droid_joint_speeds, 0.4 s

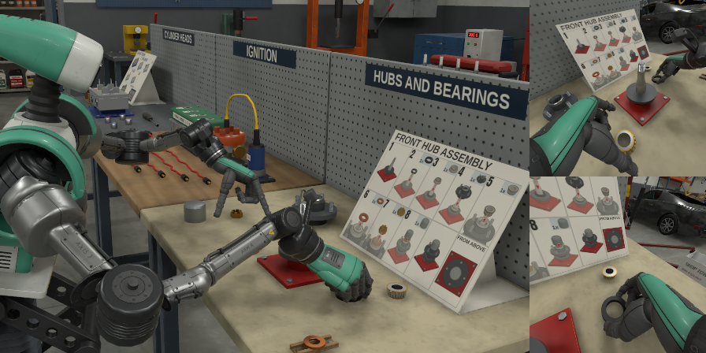R joints 59 48 -48 98 32 -65 89, 663 -225 14, 30 40 -87, 80 -61 0, 32, tips 16 14 124, 15 77 125, 6 44 70, -10 40 62, -21 39 56. L joints 69 51 -54 126 57 -68 69, 495 46 96, -5 -45 -89, -99 12 -1, 72, tips 15 12 123, 16 -105 124, 6 -43 74, -10 -40 66, -21 -39 60. Torso joints 173. Base. Camera 259 -1251 572, 21 94 -28, 98 -21 1

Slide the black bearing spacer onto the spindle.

[0.02, 0.01, 0.01, 0.02, 0.02, -0.04, -0.01, 0.83, 0.000, 0.000, 0.000, 0.000, 0.000, 0.000, 0.000, 0.000, -0.011, 0.001, 0.002, -0.010, -0.002, 0.003, -0.006, 0.00, 0.00, 0.00, 0.00, 0.00, 0.00, 0.00, 0.25, 0.000, 0.000, 0.000, 0.000, 0.000, 0.000, 0.000, 0.000, 0.000, 0.000, 0.000, 0.000, 0.000, 0.000, 0.000, 0.000, 0.000, 0.000, 0.000]
